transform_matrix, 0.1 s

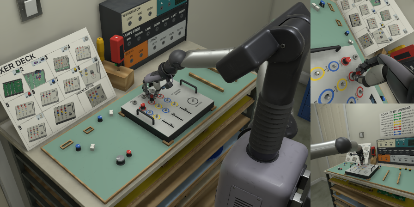R 557 -339 84, 0 0 -100, 99 16 0, 8, tips 13 28 104, 20 47 105, 5 50 106, -8 37 47. Base. Camera -57 597 970, 42 -65 -64, -84 -54 0
matrix: -0.163 0.987 -0.004 0.557 0.987 0.163 0.004 -0.339 0.004 -0.003 -1.000 0.084; gripper: 0.008; thumb: 0.013 0.028 0.104; index: 0.020 0.047 0.105; middle: 0.005 0.050 0.106; ring: -0.008 0.037 0.047
base: 0.000 0.000 0.000

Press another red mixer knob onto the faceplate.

matrix: -0.160 0.987 -0.005 0.557 0.987 0.160 0.002 -0.340 0.003 -0.004 -1.000 0.084; gripper: 0.000; thumb: 0.014 0.040 0.100; index: 0.018 0.042 0.103; middle: 0.004 0.042 0.102; ring: -0.008 0.037 0.046
